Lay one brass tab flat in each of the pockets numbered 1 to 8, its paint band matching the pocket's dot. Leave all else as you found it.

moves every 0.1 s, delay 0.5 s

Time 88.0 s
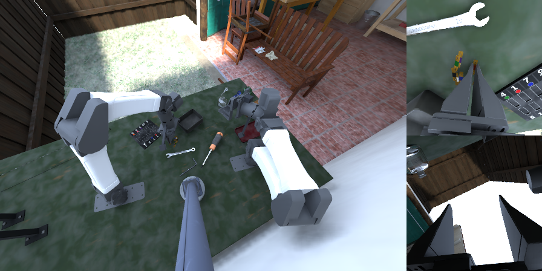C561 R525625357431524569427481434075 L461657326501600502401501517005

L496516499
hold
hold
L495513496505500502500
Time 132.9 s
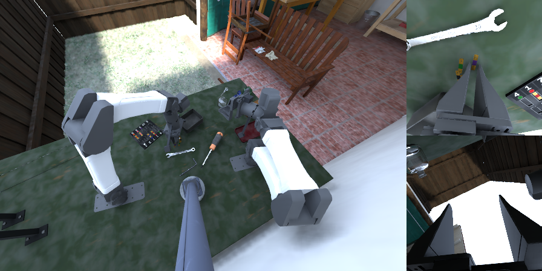C561 R525625357431524569427481434075 L468657325502600502402501521012

L495516500
hold
hold
L496517500499500503496
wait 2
L496517500499500503497
hold
L495517500
hold
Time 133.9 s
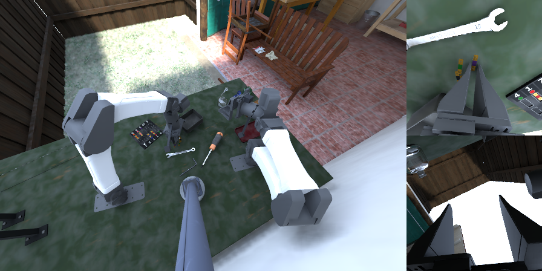C561 R525625357431524569427481434075 L468657325501600502402501521006

hold
L495514497505500502504
L494512493512500501500
L487517486513500503500
L483520482510500505500
L491506494509500502500
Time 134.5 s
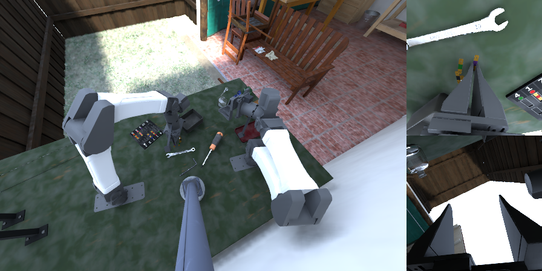C561 R525625357431524569427481434075 L468657325502600502402501521005

L499489505508499499500
L498476508504497499500
L493468507501494499500
L479470514500485498500
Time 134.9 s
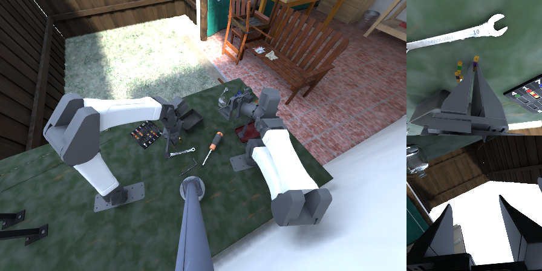C561 R525625357431524569427481434075 L468657323505598521402501521005

L464480521499475498500
L453493523496468498500
L450501522494466499500
L450502521493466499500
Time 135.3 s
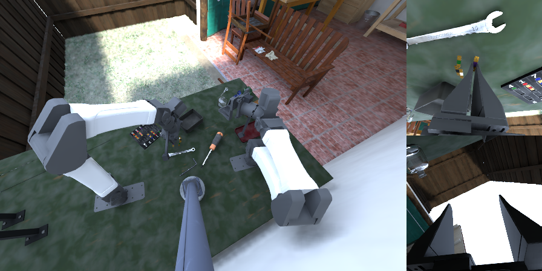C561 R525625357431524569427481434075 L466651325504597526402500517005

L450502521494466498500
L450501521495466497500
L451502519495467497500
L457510516495472497500
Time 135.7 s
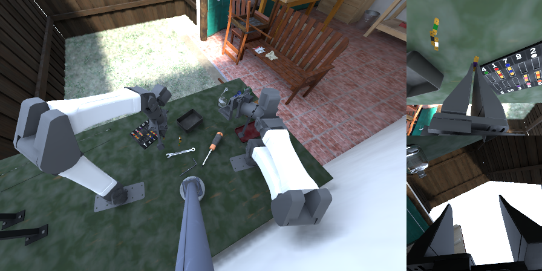C561 R525625357431524569428481434075 L450647333497597522402502480005

L466519511496477497500
L480521505498486498500
L492517502
L498511500
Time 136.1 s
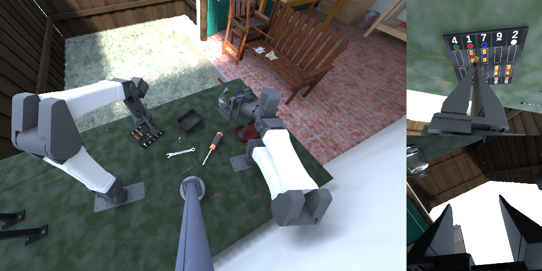C561 R525625357431524569427481434075 L431647341492599513420502440005

hold
hold
hold
L503505498
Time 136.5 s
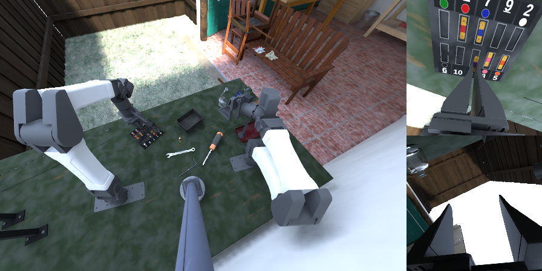C561 R525625357431524569427481434075 L422654344492599509434502425005

L505506498498501499500
L504506498
hold
L502502500500500500500
hold
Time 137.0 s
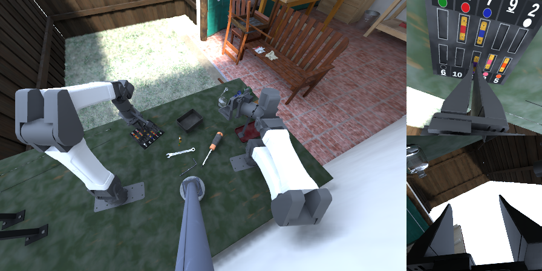C561 R525625357431524569427481434075 L422655344492599509434502425005

hold
L501500501501501500500
L500497502502501501500
L500499501
L500501500
L500501500500500500500
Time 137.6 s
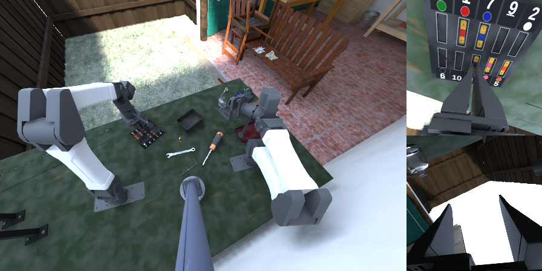C561 R525625357431524569427481434075 L422656344493599508433501425005

L500501500
hold
hold
L500500500500500500510
L500500500500501500507
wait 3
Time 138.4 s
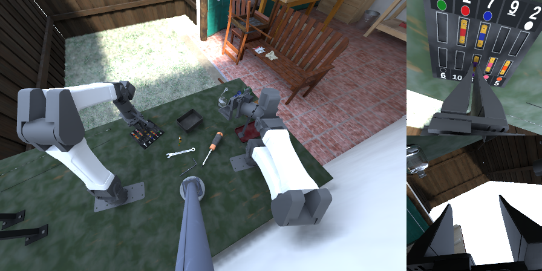C561 R525625357431524569427481434075 L422656344492599509433502426005

hold
L502487501501501500500
L507474500502503500500
L524471498502512500500
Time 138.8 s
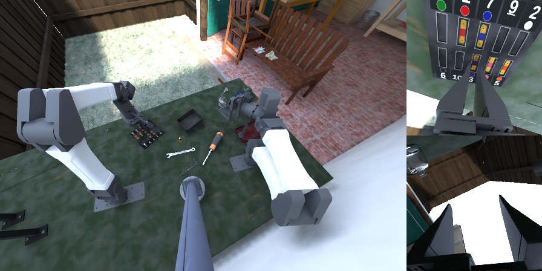C561 R525625357431524569427481434075 L422656344492599509433502426012

L543478494502521500500
L555490491500527500500
L557498489499528501500
L557500490499529501500
L558501489500530501500
L558501489500530500500
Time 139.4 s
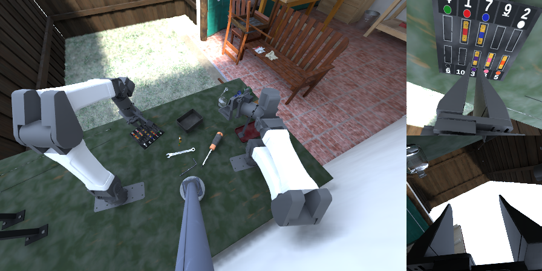C561 R525625357431524569427481434075 L428648343493599511426503433012

L556502488500529500500
L546510490500524501500
L534519491500518501500
L520522493499511501500
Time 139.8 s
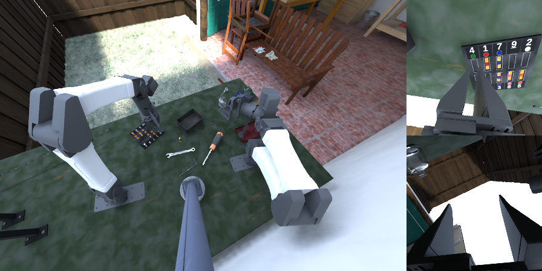C561 R525625357431524569427481434075 L450647340497599513407502464012

L509518496
L502512498
hold
hold
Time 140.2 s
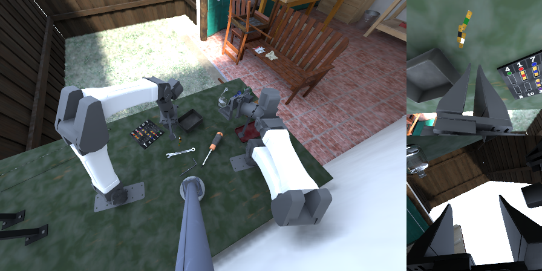C561 R525625357431524569427481434075 L469649336501599514400502497012

hold
L499503499501500500488
L499503500502499500500
L498506499501499501500
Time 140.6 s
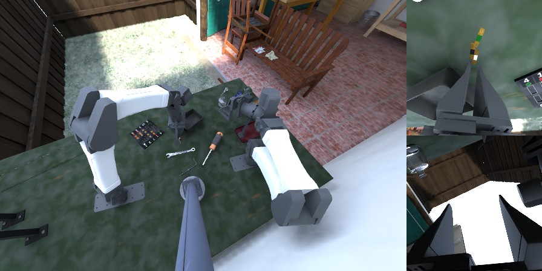C561 R525625357431524569427481434075 L473655335502599514400501503012

L499508499500499501500
L499509498499500501500
L499509498499500501500
hold
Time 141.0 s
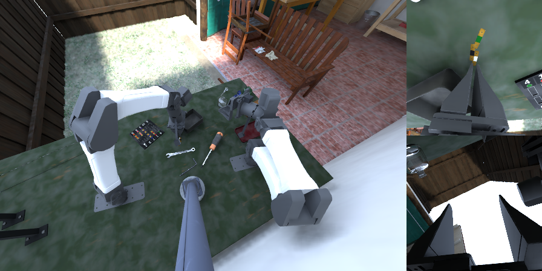C561 R525625357431524569427481434075 L473655335502599514400501503000

L498509498
hold
hold
L494507499
L489505501500500501500
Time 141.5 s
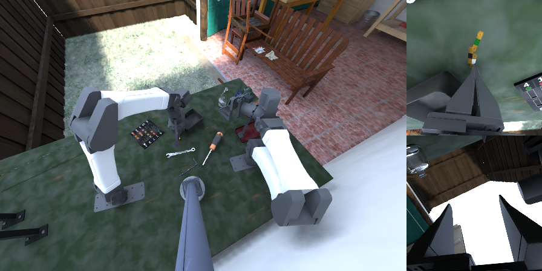C561 R525625357431524569427481434075 L472657335501599515400501503000

L486505500500500501500
L484505500
L482505500
L482505500
L486500500
L490494500499500502500
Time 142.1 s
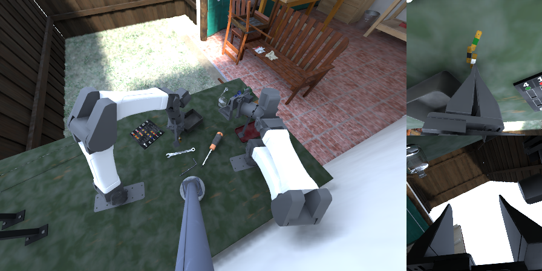C561 R525625357431524569427481434075 L471656335503599515400502503000

L499495497493501502500
L509497496489501501500
L510499499491501500500
hold
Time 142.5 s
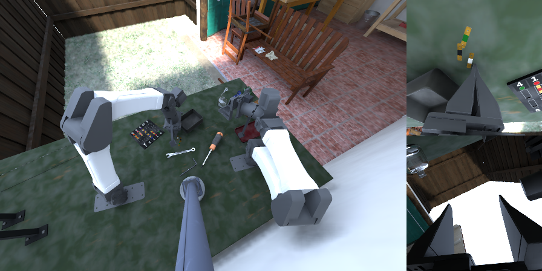C561 R525625357431524569427481434075 L467656335503599515400503503000

L501501499498500500500
hold
L503501499499501500512
L505501500500502501500
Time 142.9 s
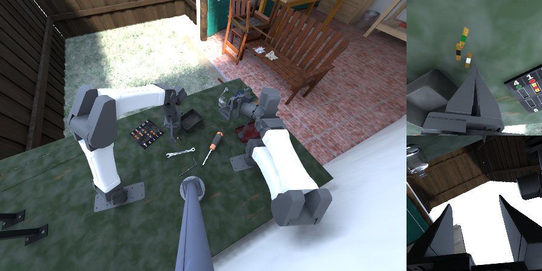C561 R525625357431524568428481434075 L469655334502600504400502503000

L506502501500502501500
L505504499499502501500
L502505499
L500507499
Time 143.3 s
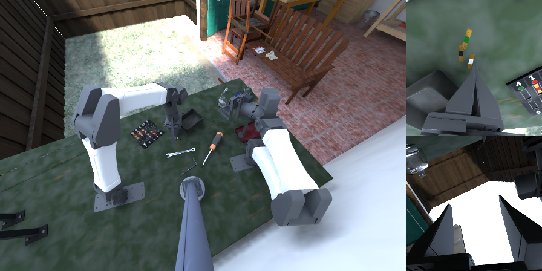C561 R525625357431524568428481434075 L469656334502600502400502504000

L500509499500501501500
L498511499
L497514499499501502500
L497518498499501503500
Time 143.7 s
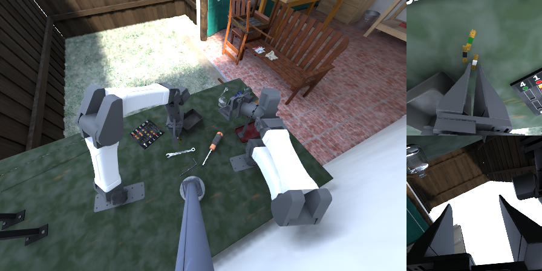C561 R525625357431524569427481434075 L470657334501600502400501505012

L497520498
hold
L496520498
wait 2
L496521499498501504496
hold
L496521499498500504497
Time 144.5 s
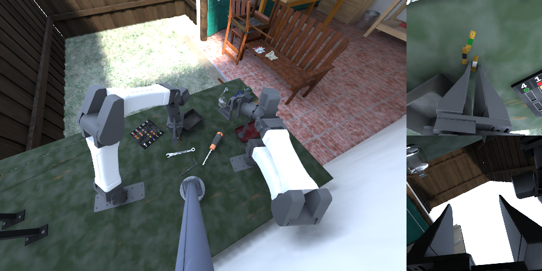C561 R525625357431524569427481434075 L470657334501600502400501506012

hold
hold
hold
hold
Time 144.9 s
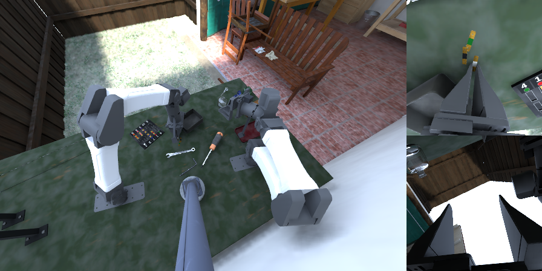C561 R525625357431524569427481434075 L470657334501600502400501506006

hold
L495517496505500503500
L493515493511499503500
L487521485512500506500
L484525481510500508500
L492510493509500504500
L500492504507500500500
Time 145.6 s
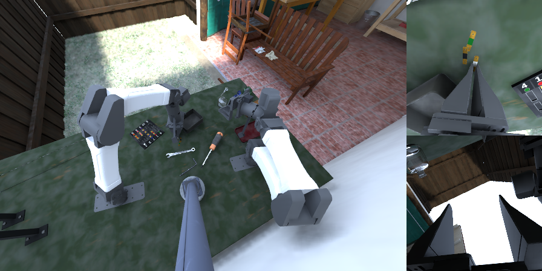C561 R525625357431524569427481434075 L470657334501600503400501506005

L500479506503499500500
L495469503502496499500
L480469501501488498500
L462477498499479498500
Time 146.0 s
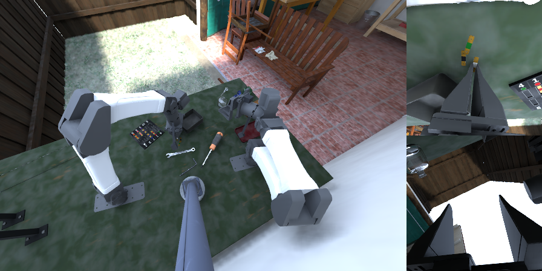C561 R525625357431524569428481434075 L470656333502597524400501505005

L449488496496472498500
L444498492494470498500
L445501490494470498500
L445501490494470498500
